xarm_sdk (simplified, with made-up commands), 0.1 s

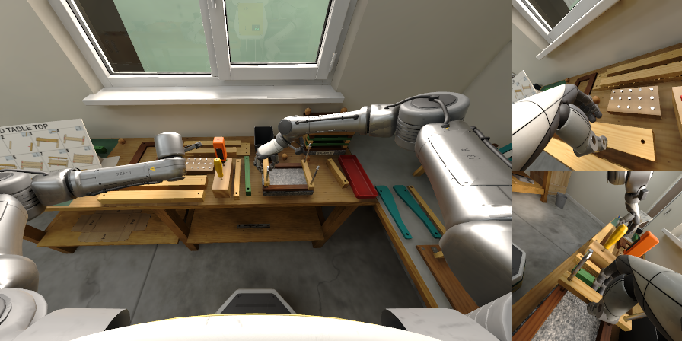R 643 -46 100, 0 -1 -100, -8 100 -1, 19, tips 16 32 134, 25 67 135, 7 67 135, -11 66 131. L 624 318 123, 0 0 -100, -77 -63 0, 35, tips 14 -25 134, 25 -76 135, 7 -76 135, -11 -77 132. Base. Head 0 49. Camera 135 1 671, 66 0 -75, 0 -100 0
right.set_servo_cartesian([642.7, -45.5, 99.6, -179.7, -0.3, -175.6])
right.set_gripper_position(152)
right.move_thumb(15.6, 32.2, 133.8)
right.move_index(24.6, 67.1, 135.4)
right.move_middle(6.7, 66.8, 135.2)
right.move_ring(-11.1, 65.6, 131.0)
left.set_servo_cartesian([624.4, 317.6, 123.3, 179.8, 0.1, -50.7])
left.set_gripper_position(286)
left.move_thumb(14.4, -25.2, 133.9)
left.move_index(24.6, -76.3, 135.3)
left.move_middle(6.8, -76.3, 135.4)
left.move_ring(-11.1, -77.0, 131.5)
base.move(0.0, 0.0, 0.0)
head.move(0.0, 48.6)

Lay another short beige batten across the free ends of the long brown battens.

right.set_servo_cartesian([643.1, -45.8, 68.5, -179.7, -0.1, -175.6])
right.set_gripper_position(29)
right.move_thumb(16.5, 59.0, 123.8)
right.move_index(23.5, 53.3, 130.3)
right.move_middle(6.6, 61.0, 133.1)
right.move_ring(-11.2, 61.5, 129.9)
left.set_servo_cartesian([624.2, 317.6, 122.6, 179.8, 0.1, -50.7])
left.set_gripper_position(284)
left.move_thumb(14.7, -25.1, 133.9)
left.move_ring(-11.8, -77.6, 131.5)
base.move(0.1, 0.2, 0.0)
